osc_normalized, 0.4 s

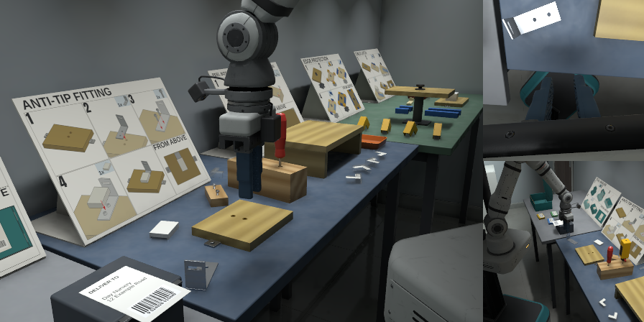R 375 286 947, 0 -1 -100, 72 -70 1, 24. Base. Camera -232 525 1179, 90 -33 -28, -35 -94 -1

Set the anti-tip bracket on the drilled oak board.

[-0.085, 0.423, -0.188, -0.002, 0.001, 0.229, 0.56, 0.000, 0.000, 0.000]
